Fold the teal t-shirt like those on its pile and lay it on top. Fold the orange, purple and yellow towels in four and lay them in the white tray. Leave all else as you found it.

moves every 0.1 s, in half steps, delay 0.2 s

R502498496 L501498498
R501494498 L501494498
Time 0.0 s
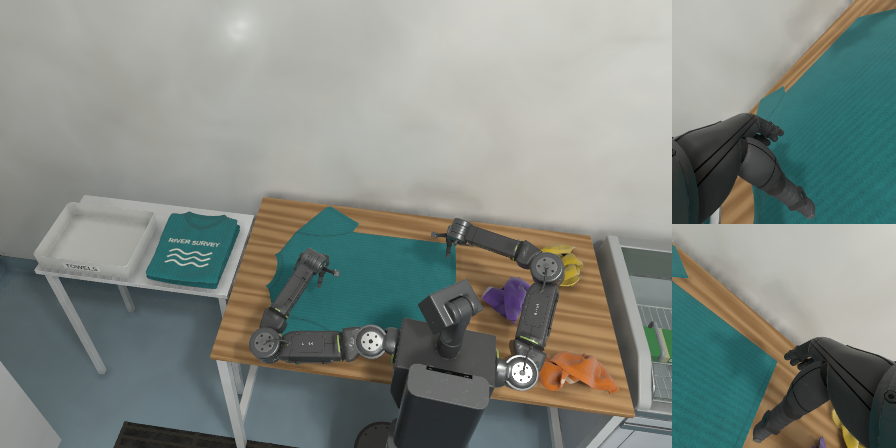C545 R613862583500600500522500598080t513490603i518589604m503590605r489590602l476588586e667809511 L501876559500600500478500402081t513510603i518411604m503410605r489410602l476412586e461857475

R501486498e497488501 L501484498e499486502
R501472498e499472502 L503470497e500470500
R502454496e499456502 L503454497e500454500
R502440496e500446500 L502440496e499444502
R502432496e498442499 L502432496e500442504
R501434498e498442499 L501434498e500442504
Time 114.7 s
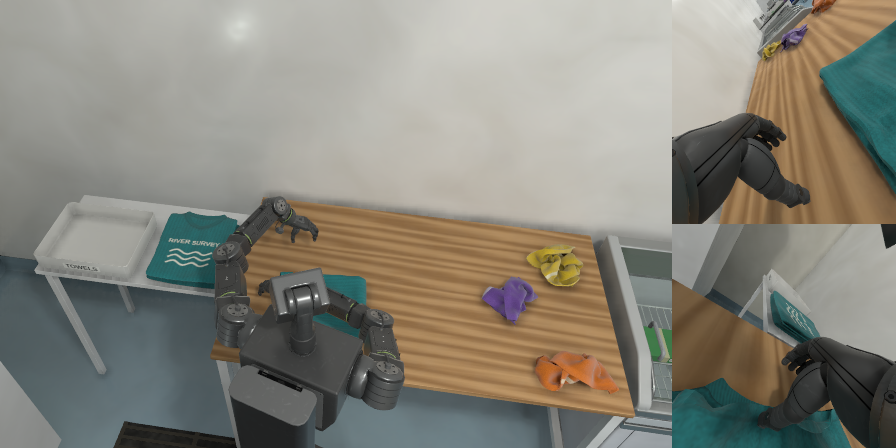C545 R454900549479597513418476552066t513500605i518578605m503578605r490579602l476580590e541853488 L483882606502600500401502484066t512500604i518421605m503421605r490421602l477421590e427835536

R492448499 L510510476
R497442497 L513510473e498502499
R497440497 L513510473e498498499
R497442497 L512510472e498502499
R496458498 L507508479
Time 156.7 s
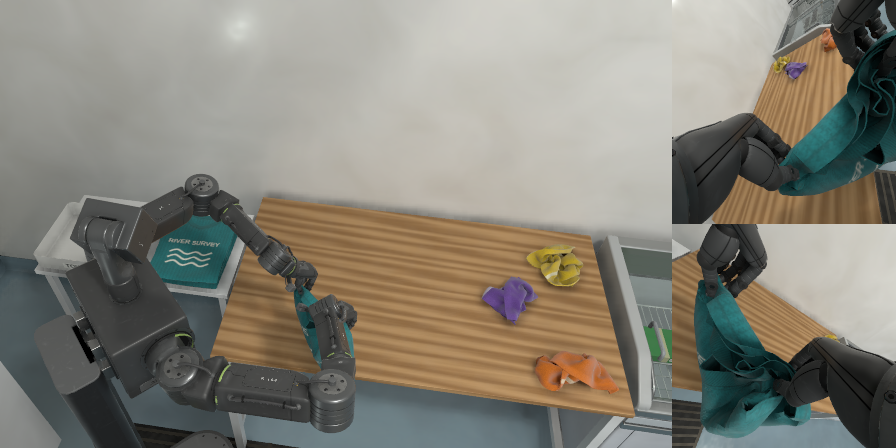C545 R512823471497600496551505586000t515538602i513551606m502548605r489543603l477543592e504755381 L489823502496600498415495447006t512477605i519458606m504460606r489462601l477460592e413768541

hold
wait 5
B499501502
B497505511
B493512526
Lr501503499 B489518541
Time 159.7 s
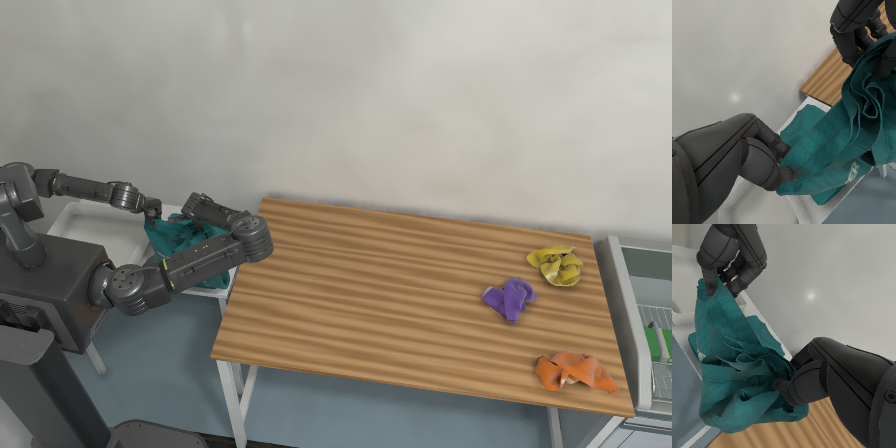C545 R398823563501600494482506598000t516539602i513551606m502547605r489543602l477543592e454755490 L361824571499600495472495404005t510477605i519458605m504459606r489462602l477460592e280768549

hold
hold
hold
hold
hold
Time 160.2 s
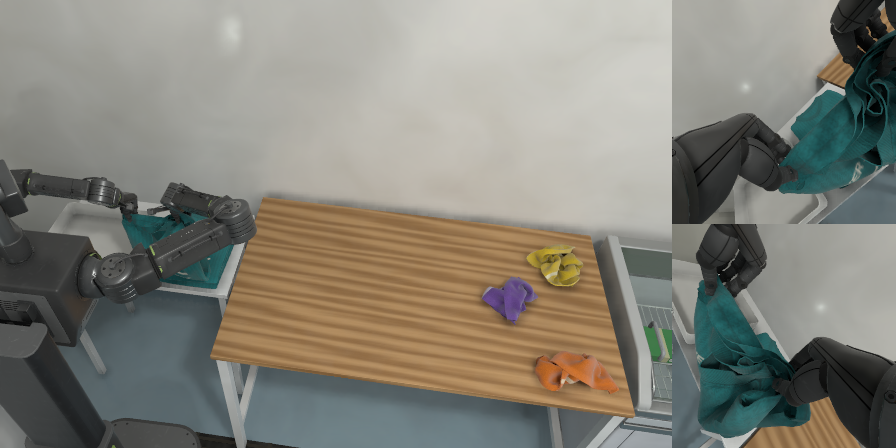C545 R384823569501600495474505596000t516539602i513551606m502547605r489542603l477543592e445755502 L346823574499600495480495402005t510477605i519458605m504459606r489462602l477460592e266768547

hold
hold
hold
hold
hold
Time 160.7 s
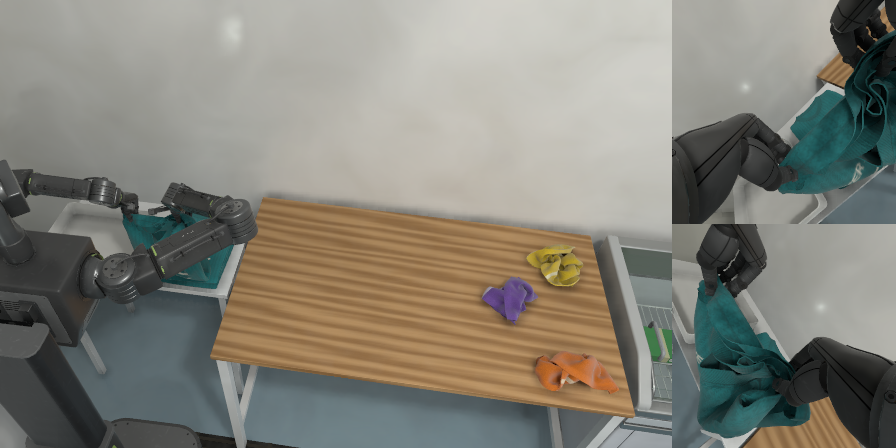C545 R384823570501600495474505596000t516539602i513551606m502547605r489542603l477543592e445755502 L346824575499600495480495402005t510477605i519458605m504459606r489462602l477460592e266768547

hold
hold
hold
hold
hold
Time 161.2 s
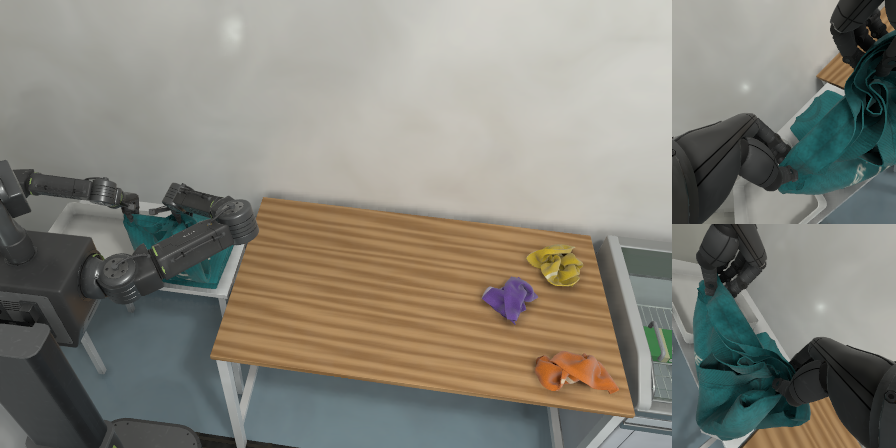C545 R385823570501600495474505596000t516539602i513551606m502547605r489542603l477543592e445755502 L346823575499600495480495402005t510477605i519458605m504459606r489462602l477460592e266768547

hold
hold
hold
hold
hold
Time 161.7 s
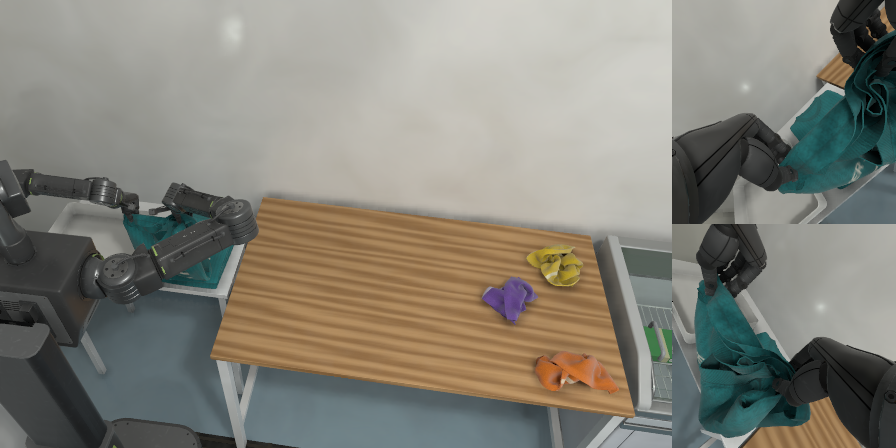C545 R385823570501600495474505596000t516539602i513551606m502547605r489542603l477543592e445755502 L346823575499600495480495402005t510477605i519458605m504459606r489462602l477460592e266768547

hold
hold
hold
hold
hold
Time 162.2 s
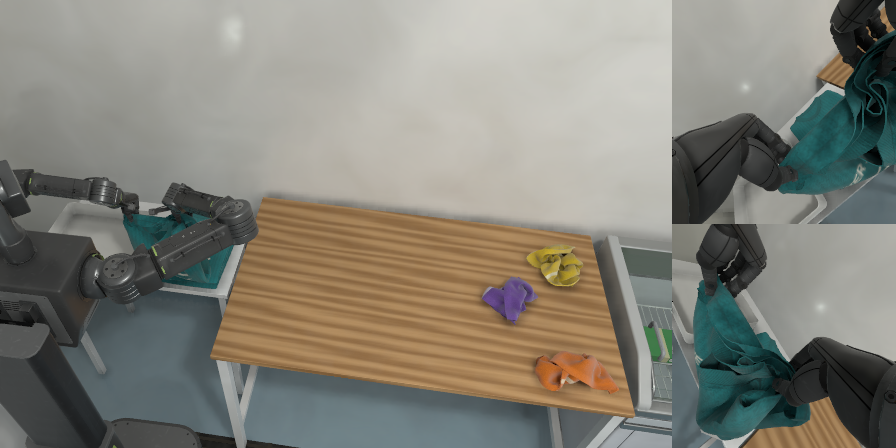C545 R385823570501600495474505596000t516539602i513551606m502547605r489542603l477543592e445755502 L346823575499600495480495402005t510477605i519458605m504459606r489462602l477460592e266768547

hold
hold
hold
hold
hold
hold
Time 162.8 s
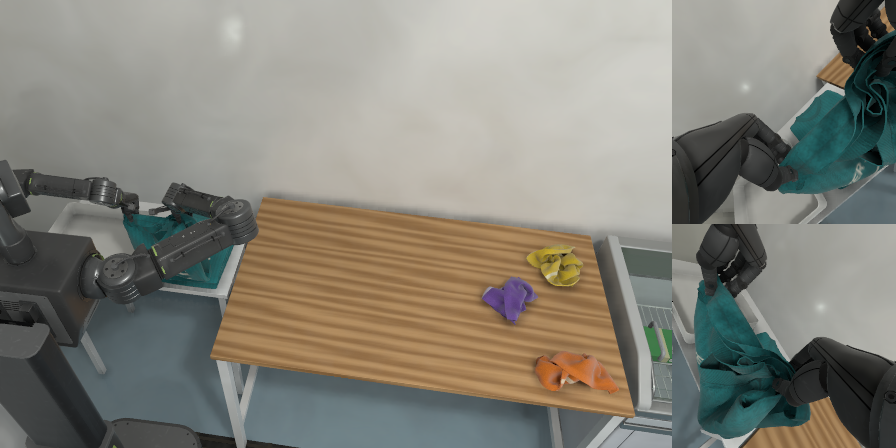C545 R385823570501600495474505596000t516539602i513551606m502547605r489542603l477543592e445755502 L346823575499600495480495402005t510477605i519458605m504459606r489462602l477460592e266768547

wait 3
R501510492506500500500 L499510491507500499500
R504520484512500503500 L502518484512500498500e502498501
R508526480516500502500 L505524478517500496500e510492502
R510528480516502502500 L507524479517500496500e512488503
R507528494510502502500 L505526493510500498500e512486503
R505528513502502501500 L504526512501500498500e518484503
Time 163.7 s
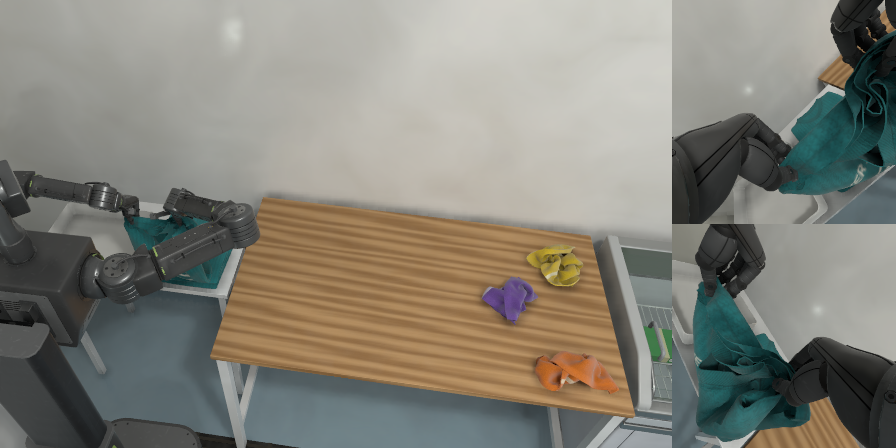C545 R385825568500600500474500597000t516539602i513551606m502547605r489542603l477543592e446757500 L347826573499600500479500402005t510477605i519458605m504459606r489462602l477460592e267768547

R502526527496502498500 L501526529496498500500e516488502
R501528535493502497500 L501526535493498501500e514496502
R501526535493502497500 L500526537493498501500e513500501
R503526534493502497500 L501526535493498501500
R503524534494502498500 L503524534493498501500
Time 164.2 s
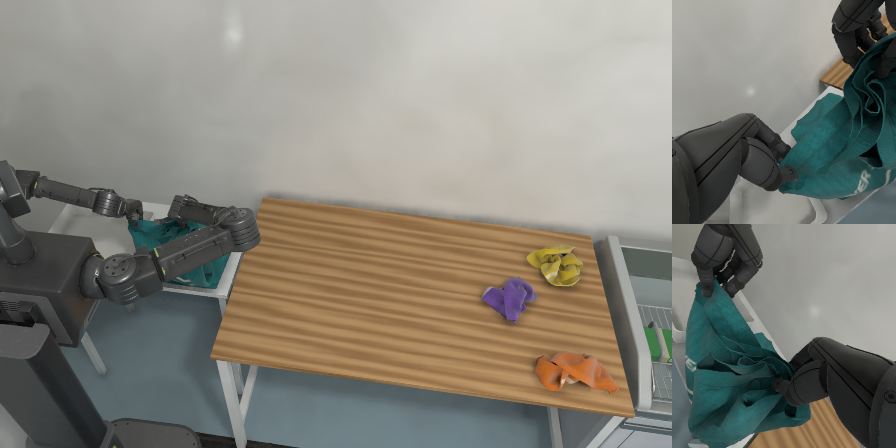C545 R387831571499600502475498597000t516539602i513551606m502547605r489542603l477543592e446760501 L348831576500600502480502402005t510477605i519458605m504459606r489462602l477460592e270766547

R503524534494502498500 L503526534493498501500
R502526536494502498500 L502526536491496501500
R502526536493502497500 L500526537
R502528536492502499500 L501526535491498501500
R502526536492502499500 L501528535493498501500
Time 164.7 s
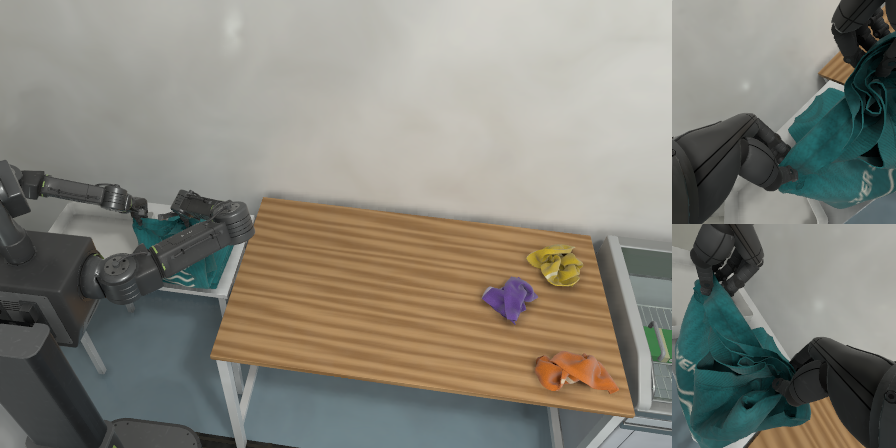C545 R388836578501600496476504597000t516539602i513551606m502547605r489542603l477543592e441761507 L349836583499600496481496402005t510477605i519458605m504459606r489462602l477460592e274768547

R503526534494502498500 L502528536493498501500
R501526533494502498500 L502528536493498501500
R503528534494504498500e465508533 L501528535494498500500
R502530536493504497500e459508535 L501528535492498499500
R502528536493502497500 L501530535493496501500
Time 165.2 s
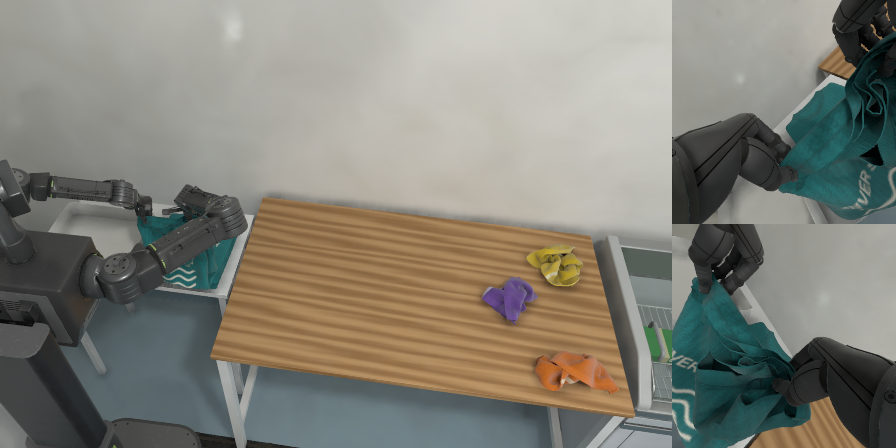C545 R389842586502600491478509597000t516539602i513551606m502547605r489542603l477543592e435763514 L350842591498600491483491402005t510477605i519458605m504459606r489462602l477460592e278772547

R501528535493502497500 L501530535493496501500
R501530533494502498500 L501530535493498501500
R503530534494502498500 L501532533493498501500
R503530534494502498500 L502532536491498501500
R503532534493502497500 L502532536
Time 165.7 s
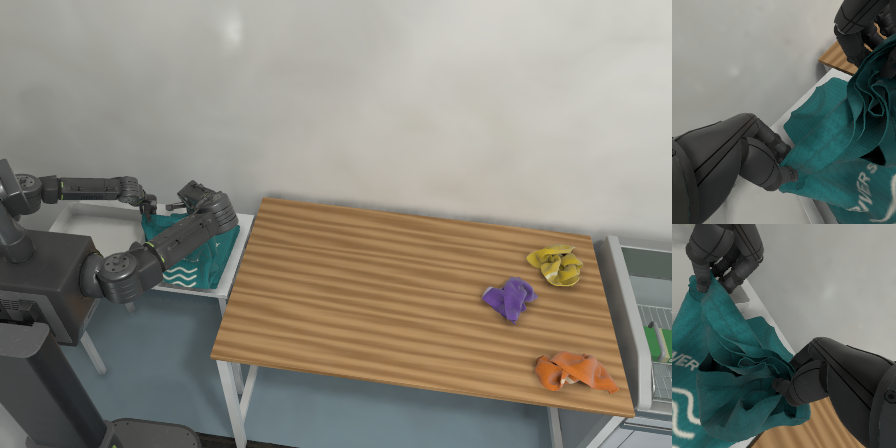C545 R389847593503599485479515597000t516539602i513551606m502547605r489542603l477543592e427766520 L351847598497599485484485402005t510477605i519459605m504460606r489462602l477460592e285776545

R502532536493502497500 L502530536494498500500
R503530534493502497500 L501530533494498500500e578536468
R502522522 L498522521
R500512511498502499500 L495516507497498501500
hold
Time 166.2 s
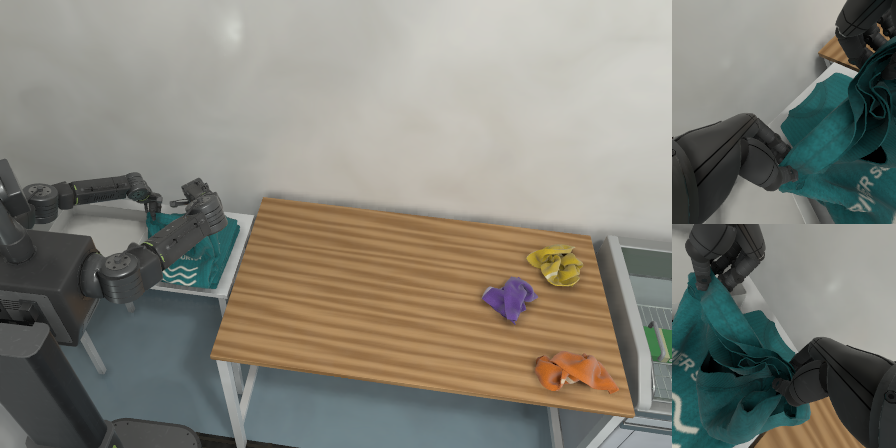C545 R390854601504598479481521596000t516539602i513551606m502547605r489542603l477543592e418773525 L352853606497598480485480403005t510477605i518459605m504460606r489462602l477460592e298782541

hold
hold
hold
L497500497
hold
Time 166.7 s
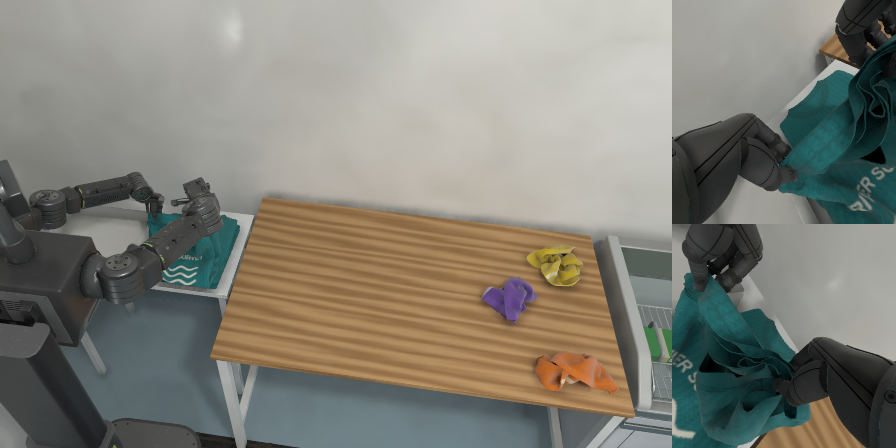C545 R391855603504598478482522596000t516539602i513551606m502547605r489542603l477543592e416775526 L352855607496598479486479403005t510477605i518459605m504460606r489462602l477460592e302785540

hold
hold
hold
R497484481503500499500 L495484481503500499500
R495470465506498500500 L493470465505502498500
R494460452508498501500e552448480 L490460452507502499500
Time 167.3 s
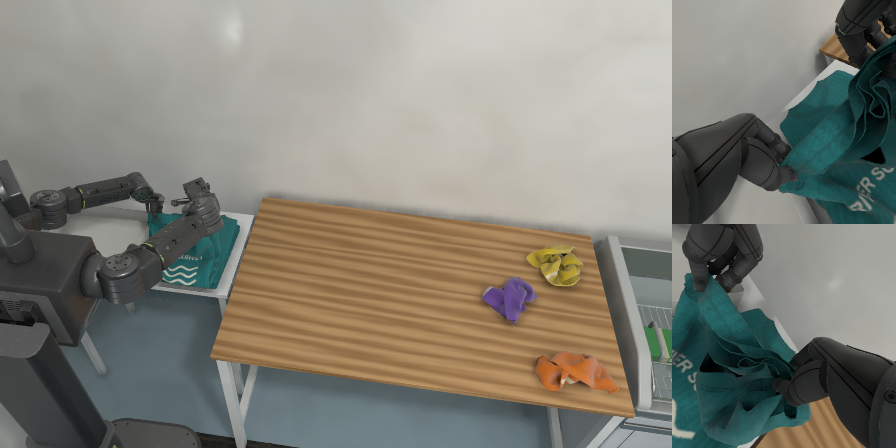C545 R391855603504598478482522596000t516539602i513551606m502547605r489542603l477543592e416775526 L352855607496598479486479403005t510477605i518459605m504460606r489462602l477460592e302785539

R493456445508498501500 L488456445507502499500e417480522
R492456442507498503500 L489454443507502499500e430480516
R493456443507498503500 L490454446507502499500e439480511
R493456445507498503500 L492454447507502499500e446474510
R492456447508498501500 L492454447507502499500e453476509
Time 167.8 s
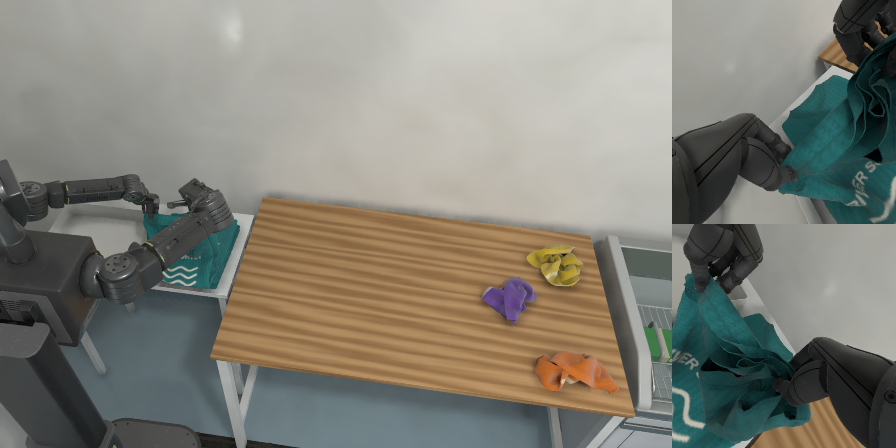C545 R390848595504599484480517597000t516539602i513551606m502547605r489542603l477543592e426766521 L351848599497599484485483403005t510477605i518459605m504460606r489462602l477460592e287781544

R492456447 L492454447507502499500e456472508
R492454447506498500500 L492454447507502499500
R493454445507498503500 L490456446507502499500
R493456445507498503500 L491456449507504499500
R493456445507500503500 L491456449507504499500e476462505
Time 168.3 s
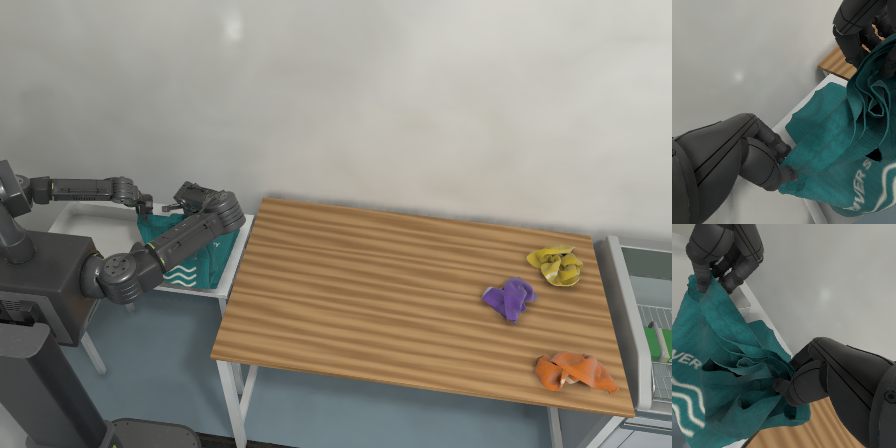C545 R389839585503599489479511597000t516539602i513551606m502547605r489542603l477543592e435759514 L350839589498599489483489402005t510477605i519459605m504460606r489462602l477460592e277776546

R493460445508500501500 L492458447507502499500e482450506
R491474444 L491476444507502499500e487450505
R490494442504498500500 L490494442e494458504
R489510437504500502500 L489510439503500499500e497464503
R489518437 L489516439503500499500e501464503
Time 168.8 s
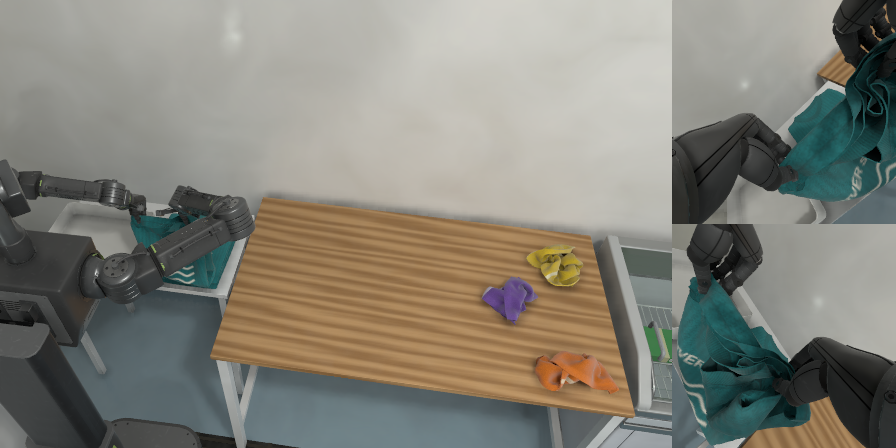C545 R388831575501600495478505597000t516539602i513551606m502547605r489542603l477543592e442756505 L349831579499600495481495402005t510477605i519458605m504460606r489462602l477460592e271769547

R489520437504500502500 L488518436503500499500e506462502
R489520437 L488518436503500499500e512464503
R488520434 L488520436503500499500e514464502
R488520434502500501500 L488520436503500499500e522468500
R489518437504500502500 L488520436503500499500e522474500
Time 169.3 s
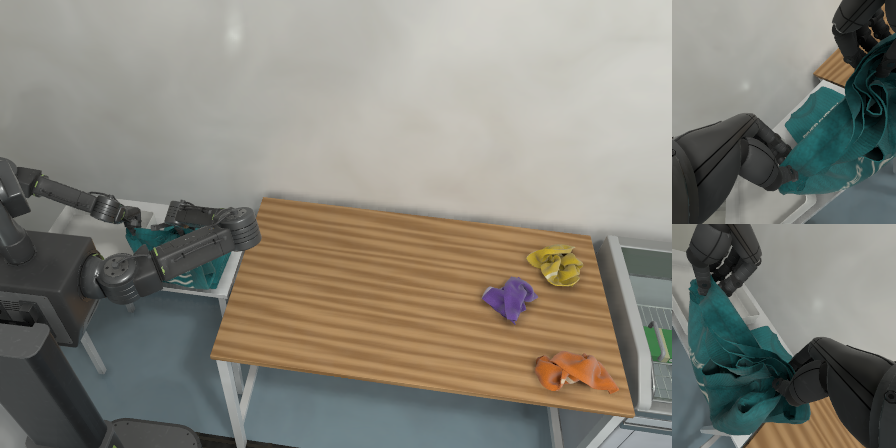C545 R386833563500600498478502597000t516539602i513551606m502547605r489542603l477543592e447759499 L348833567500600498481498402005t510477605i519458605m504460606r489462602l477460592e272762548

R490518442 L488518441e520486500
R492512458 L490512457502500501500e511494500
L493508475e506494500
R496504490
R497502497501500498500
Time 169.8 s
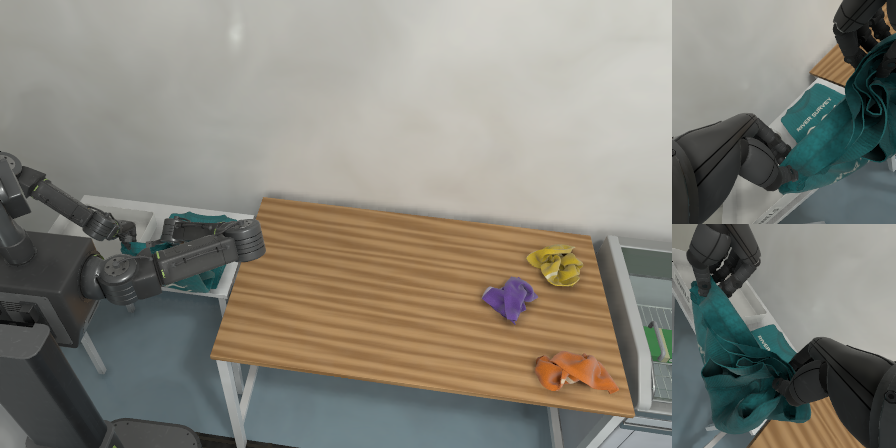C545 R384837551500600500478500597000t516539602i513551606m502547605r489542603l477543592e450763493 L346837555500600500481500402005t510477605i519458605m504460606r489462602l477460592e275758548

hold
hold
hold
hold
hold
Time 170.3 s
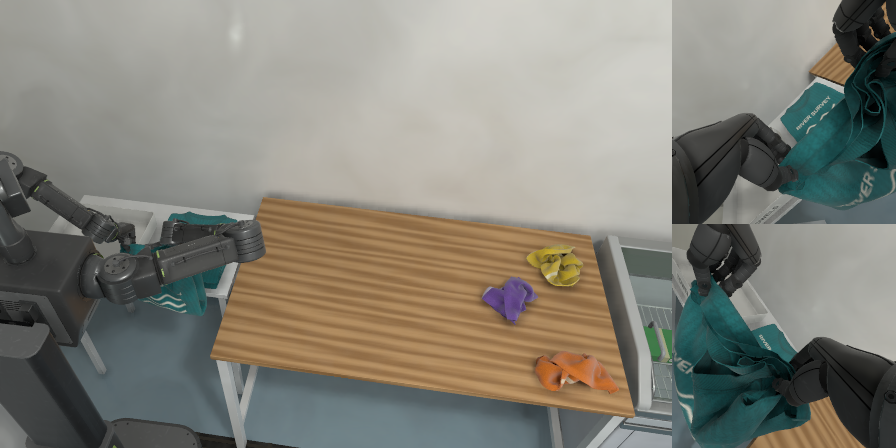C545 R384837550500600500478500597000t516539602i513551606m502547605r489542603l477543592e450763493 L346837555500600500481500402005t510477605i519458605m504460606r489462602l477460592e276758548

R497504497 L496502498
R497512497e500510500 L496510498e498508499
R497524497e500522500 L496524498e498522499
R498540499e500538500 L497540497e498536499
R498554499e499548502 L497554497e500548500
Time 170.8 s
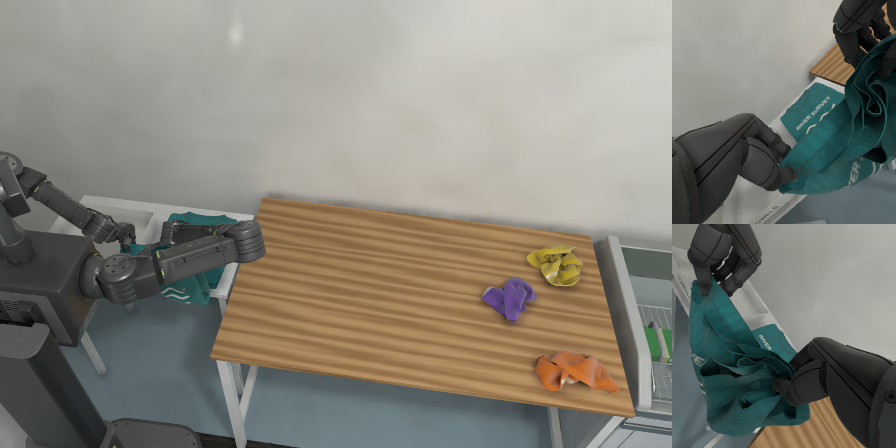C545 R384838550500600500478500597000t516539602i513551606m502547605r489542603l477543592e450764493 L346837554500600500480500402005t510477605i519458605m504460606r489462602l477460592e276758548

R498562499e498552504 L499562497e500554500
R499562497e499554502 L498562499e500556500
R499560497e500554500 L496560498e498554499
R499550497e500548500 L496550498e497548501
R499546497e500544500 L496546498e497544501
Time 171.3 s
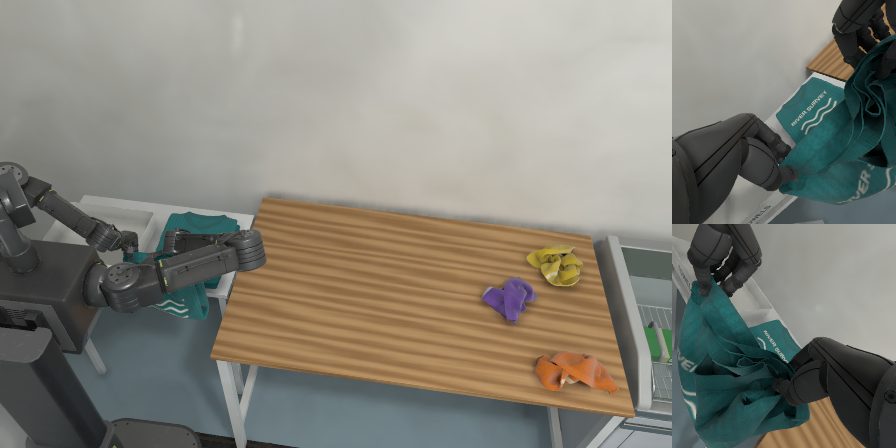C545 R384848550500600500478500597000t516539602i513551606m502547605r489542603l477543592e450774493 L346848554500600500480500402005t510477605i519458605m504460606r489462602l477460592e277768548

R497546497e499542502 L496546498e498542499
R496550498e502544501 L497550497e498544499
R498550499e499546502 L499550497e498546499
R498552499e502548501 L498550499e499550502
R499552497e500550500 L498552499e498548499
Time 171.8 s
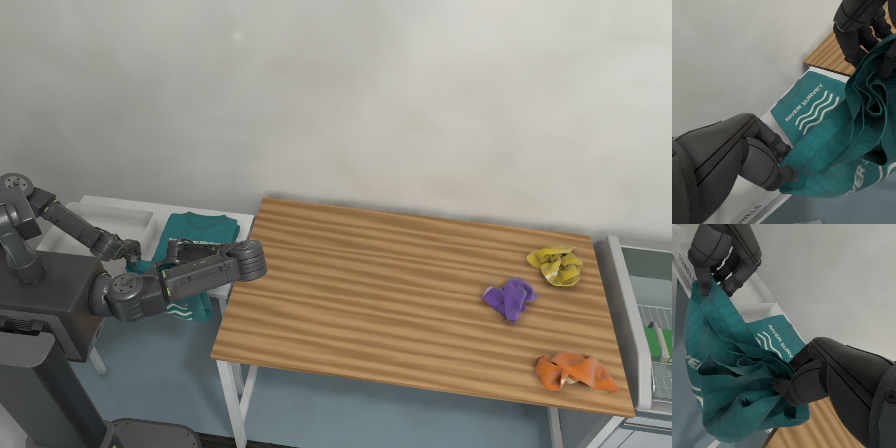C545 R384858550500600500478500597000t516539602i513551606m502547605r489542603l477543592e450784493 L345858554500600500481500402005t510477605i519458605m504460606r489462602l477460592e276778548

R499556497e500554500 L496556498e498552499
R499558497e500556500 L497558497e498554499
R498560499e500556500 L497560497e496556498
R498554499e502550501 L496554498e496550498
R498546499e501548498 L496546498e496544498
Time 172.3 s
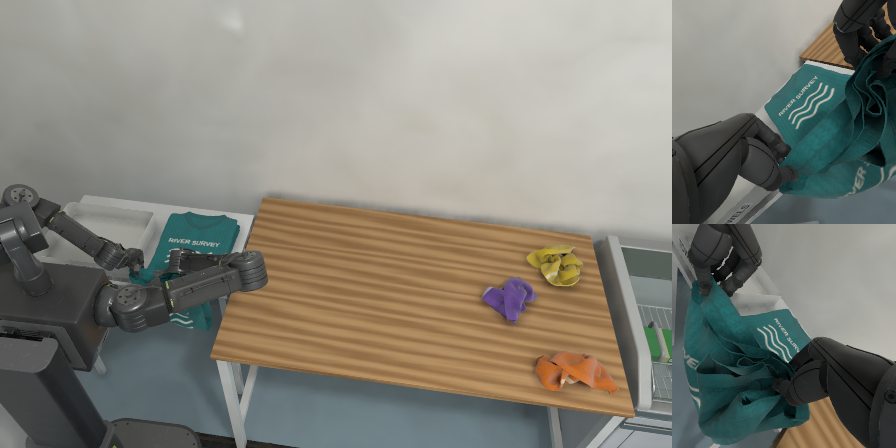C545 R384869550500600500478500597000t516539602i513551606m502547605r489542603l477543592e450795493 L346869554500600500480500402005t510477605i519458605m504460606r489462602l477460592e276789548

R497534497e501536498 L496532498e496530498
R497518497e501522498
Re503504499
hold
hold
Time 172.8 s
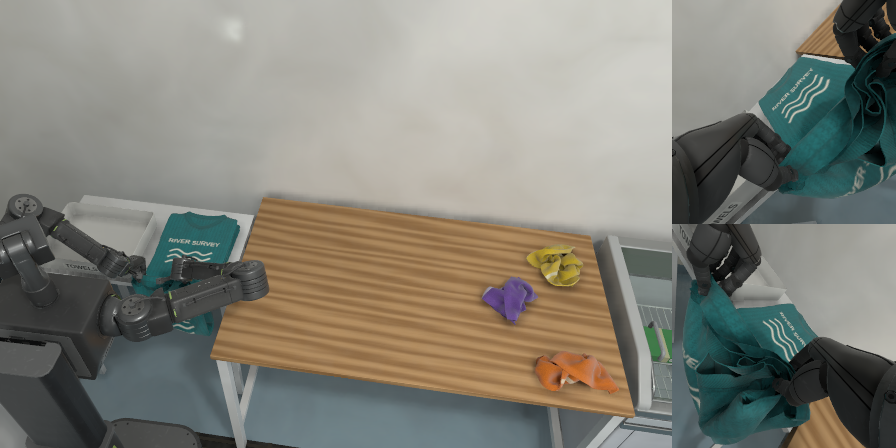C545 R384877550500600500478500597000t516539602i513551606m502547605r489542603l477543592e450804493 L345877554500600500481500402005t510477605i519458605m504460606r489462602l477460592e276798548

hold
R498502499 L498502499
hold
hold
hold
hold
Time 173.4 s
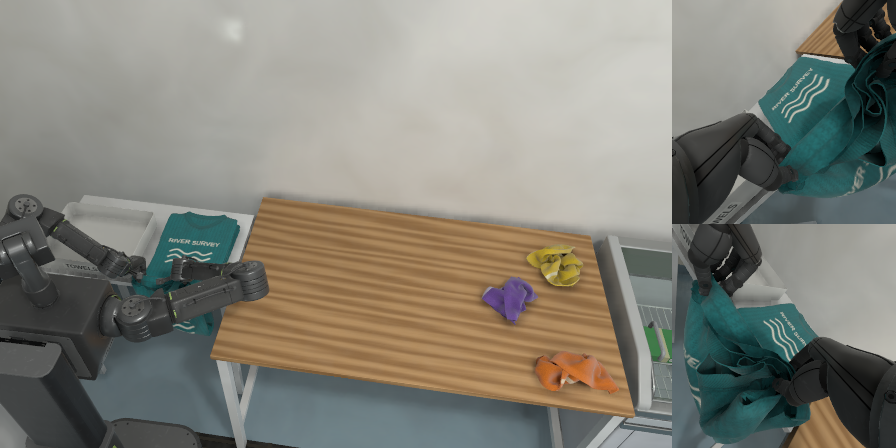C545 R384878550500600500478500597000t516539602i513551606m502547605r489542603l477543592e450804493 L346877554500600500480500402005t510477605i519458605m504460606r489462602l477460592e276798548

B504500500
B512500500
B522500500
B532500499
B540500499
B546500499
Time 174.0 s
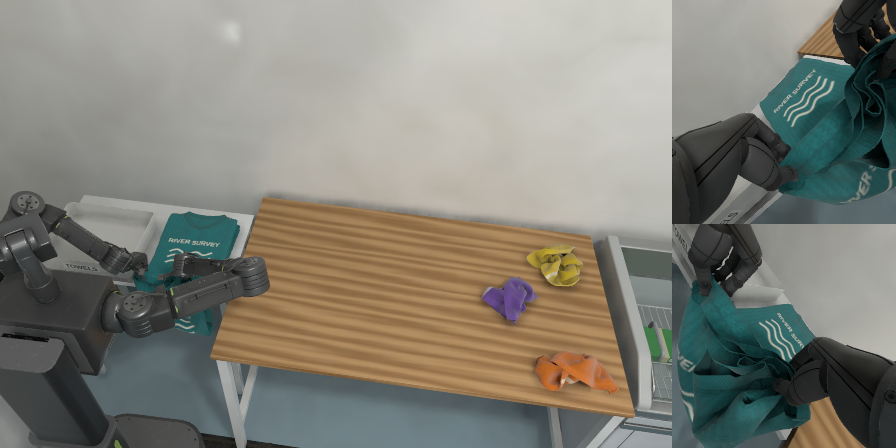C545 R385877556500600500478500597000t516539602i513551606m502547605r489542603l477543592e451804498 L346877560500600500480500402005t510477605i519458605m504460606r489462602l477460592e277798553

B549500499
B551500499
B550499499
B546499499
B540500499
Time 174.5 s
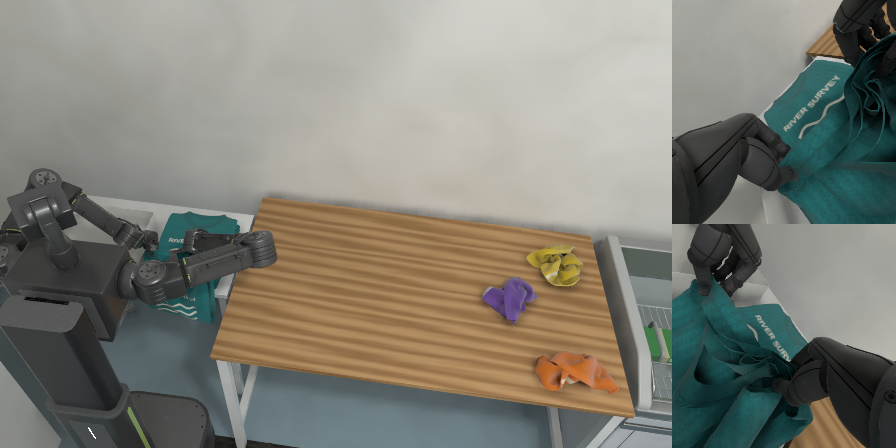C545 R389878582500600500478500598000t516539602i513551606m502547605r489542603l477543592e454804522 L350878587500600500480500402005t510477605i519458605m504460606r489462602l477460592e280798578

L498500495 B533500499
B524500499
B514500500
hold
hold
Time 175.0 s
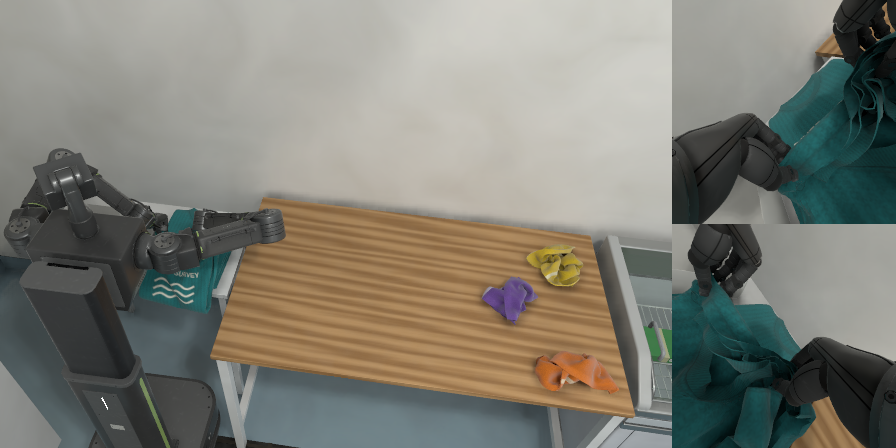C545 R392879603500600499478501598000t516539602i513551606m502547605r489542603l477543592e458804541 L353879608500600499480499402005t510477605i519458605m504460606r489462602l477460592e283797598

hold
hold
hold
hold
hold
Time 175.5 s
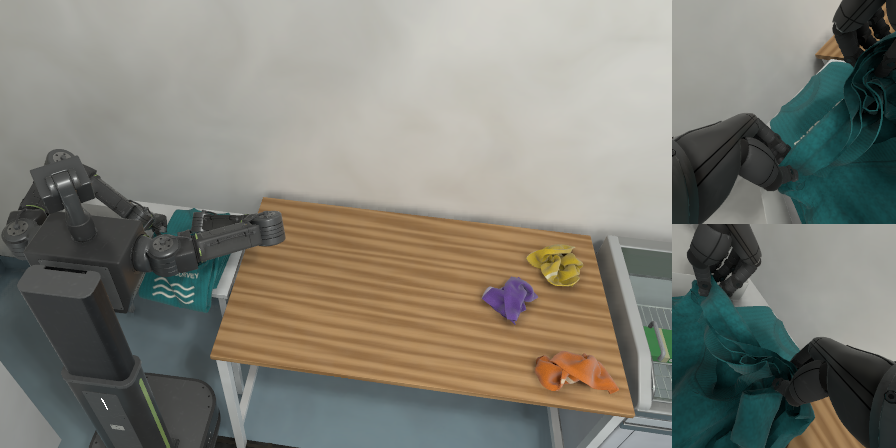C545 R391878600500600500479500598000t516539602i513551606m502547605r489542603l477543592e458804541 L353878605500600500480500402005t510477605i519458605m504460606r489462602l477460592e284797599

hold
hold
hold
R496500498 L496500498
L496500498
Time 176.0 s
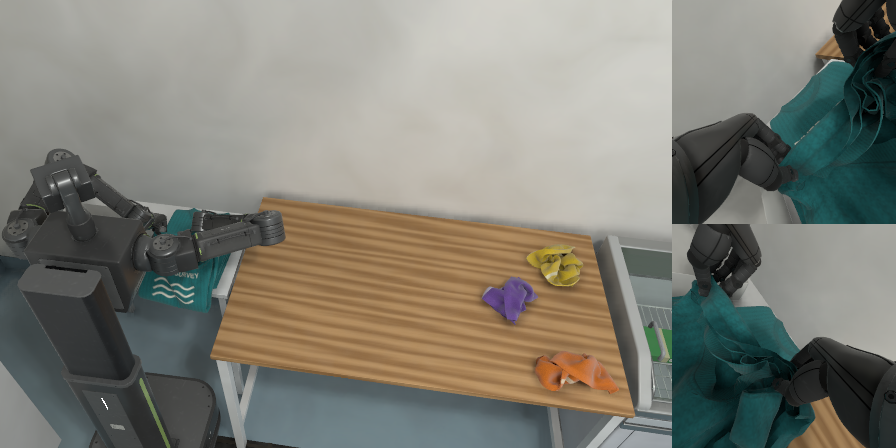C545 R391877600500600500479500598000t516539602i513551606m502547605r489542603l477543592e458804541 L353877605500600500480500402005t510477605i519458605m504460606r489462602l477460592e284797599

R496500498 L496500498
R499506508494502498500 L499506508496498500500
R502510522488502497500 L500510522488496502500
R501514533484502498500 L501514533484496502500
R502516538482502497500 L500514537482494501500
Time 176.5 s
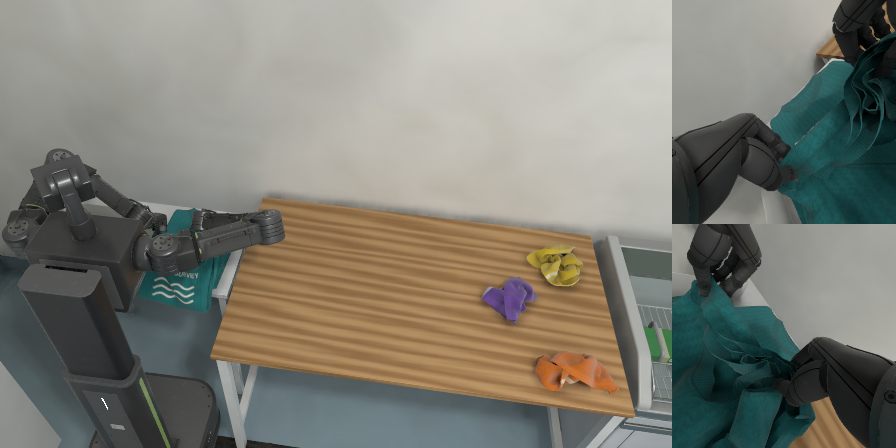C545 R391878601500600498479502598000t516539602i513551606m502547605r489542603l477543592e458804542 L353878606499600499480498402005t510477605i519458605m504460606r489462602l477460592e283797599

R502516538483502495500 L502514538482494501500
R500516537483502495500 L500514537482494501500
R500514537483502495500 L500516537483494504500
R500516537483502495500 L500516537483494504500e513514501
R502516538483502495500 L502516538481494503500e516516502
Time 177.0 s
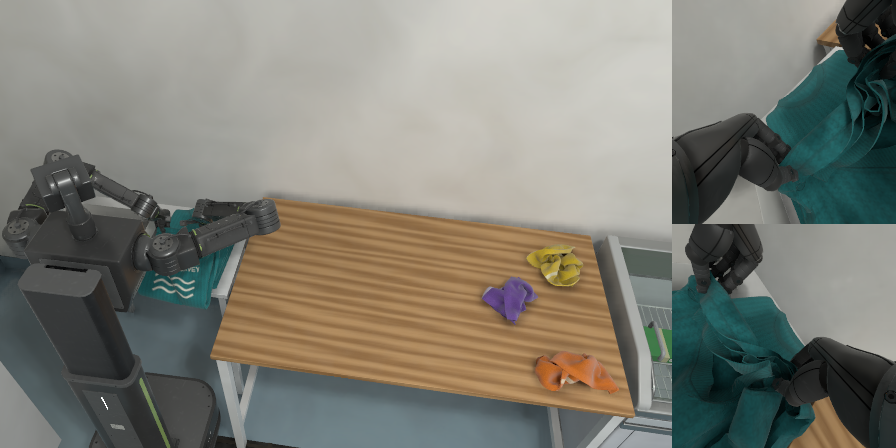C545 R392881609503599486480514597000t516539602i513551606m502547605r489542603l477543592e453801550 L353881614498599486484486402005t510477605i518459605m504460606r489462602l477460592e282798599

R502516538483502495500 L502516538482494501500e515518500
R502516536484504498500 L502514536484496502500
R502514536486504498500 L501512535487496501500
R503514534488504497500 L501512533487496501500
R501512533488504497500 L501514533487496501500
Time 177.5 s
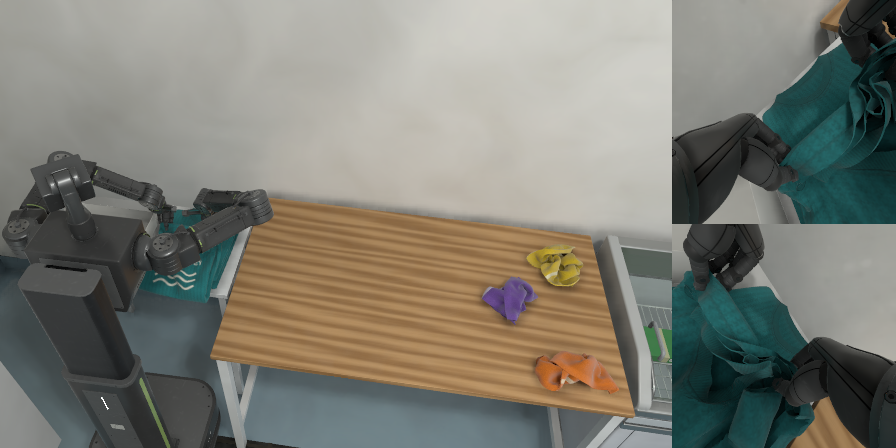C545 R393884617505596473483527595000t516539602i513551606m502547605r489542603l477543592e447800558 L354884622497596473488473404005t510477605i518459605m504460606r489462602l477460592e284800599

R502512531486504496500e452512547 L501514533487496501500
R504514532486506496500e447514549 L501514533487496501500
R504514532486506496500 L501512533487496501500
R503512534488506497500 L500512532487496501500
R504512532488504497500 L500512532488496502500
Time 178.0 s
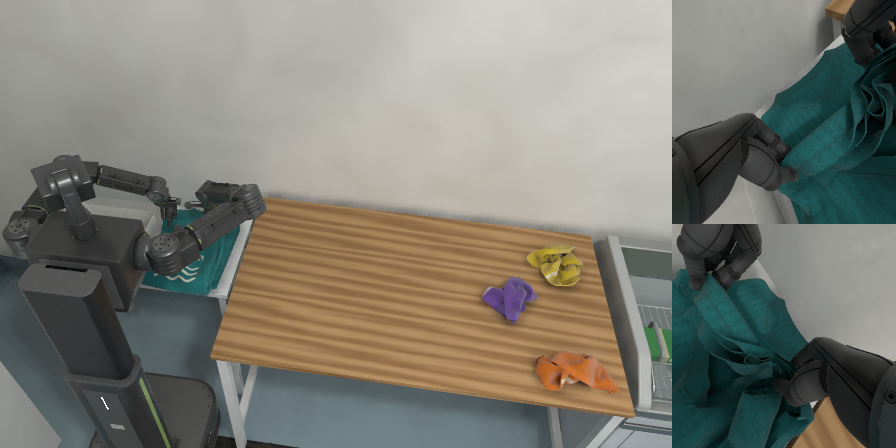C545 R394886625505593464486536592000t516539602i513551606m502547605r489542603l477543592e441800565 L355886629497593464491464407005t510477605i518459605m504460606r489462602l477460592e286804599

R503512529488504497500 L501512529488496502500
R502508520 L499508519
hold
hold
hold
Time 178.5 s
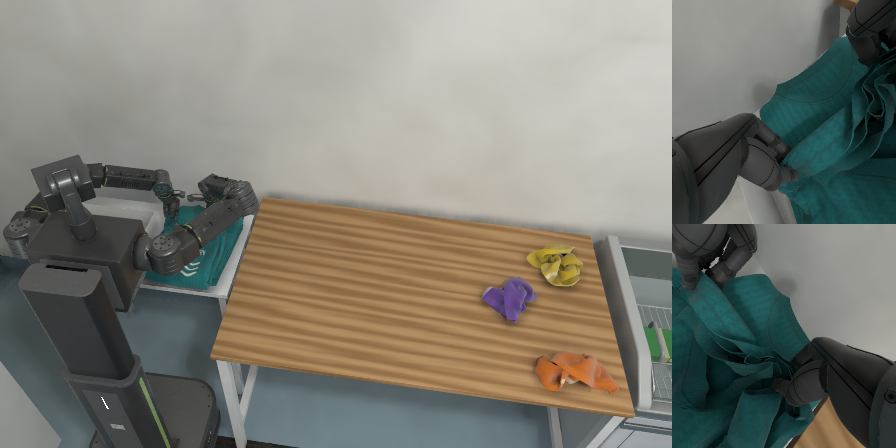C545 R394888631505590456489544589000t516539602i513551606m502547605r489542603l477543592e434802570 L356888636496590456493456410005t510477605i518459605m504460606r489462602l477460592e291808599

L498500495
hold
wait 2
R501500498 L498498499
R503500503501502498500 L500496504500502500500
R504498506 L502496510
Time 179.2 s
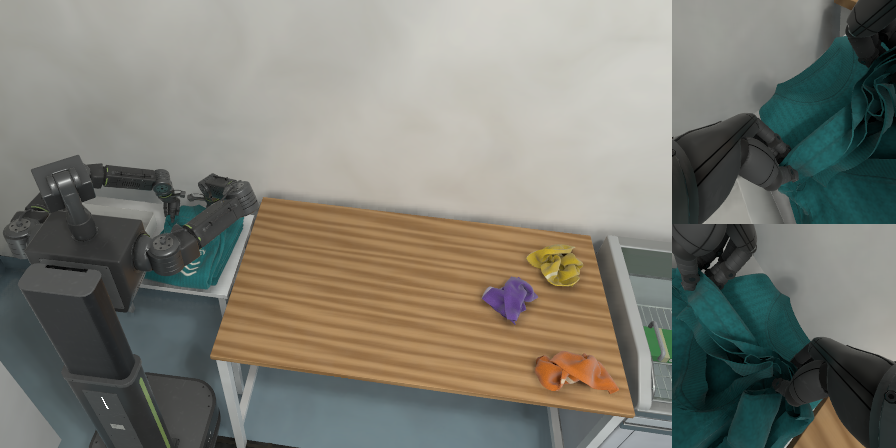C545 R394888632505590456489544589000t516539602i513551606m502547605r489542603l477543592e434803571 L356889636497590456493456410005t510477605i518459605m504460606r489462602l477460592e291809598

R506498507 L502498512500502500500
R506496507501502498500 L502498512500502500500
R506496507 L502496510500504500500
R504496506500504500500 L502496510
R504498506 L501496509
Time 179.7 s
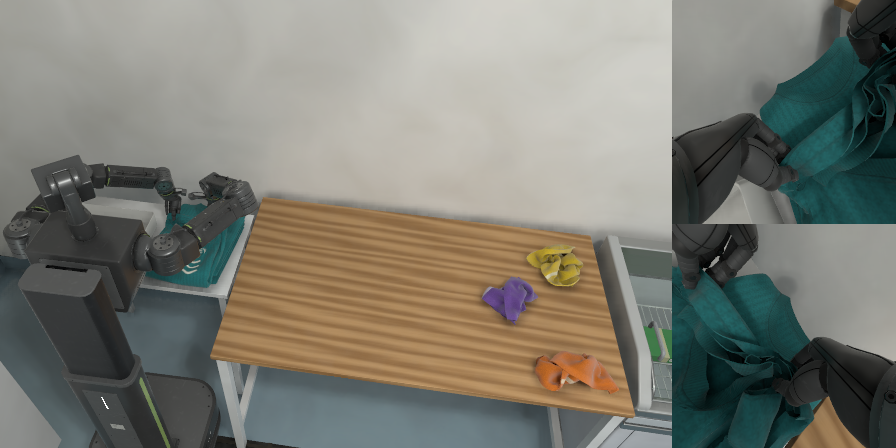C545 R395888633505590456490544589000t516539602i513551606m502547605r489542603l477543592e433803571 L357888639496590456492456411005t510477605i518459605m504460606r489462602l477460592e293810598

R506498507 L501496509501502498500
R506498507499502497500 L503496508
R506498507 L503496508502504501500
R504498506501502498500 L501496509
R504498506501502498500 L501496509502504501500
